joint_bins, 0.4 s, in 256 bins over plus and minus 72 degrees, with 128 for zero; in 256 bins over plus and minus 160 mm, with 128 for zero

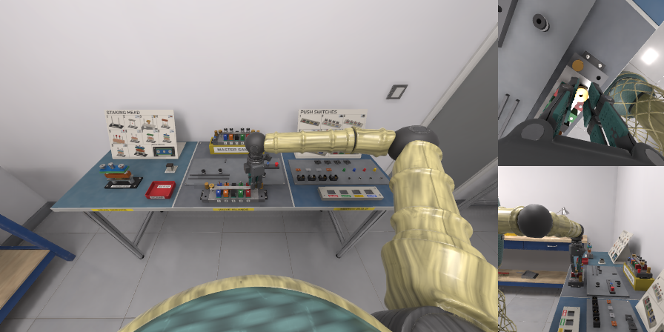R joints 94 45 79 117 -92 -82 153, 652 -132 86, 1 0 -100, -99 -14 -1, 20. Torso joints 680. Head -10 42. Camera 133 -15 677, 73 -12 -67, -17 -99 0

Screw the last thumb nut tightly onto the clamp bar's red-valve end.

129 128 127 128 128 128 141 80 128 128 128
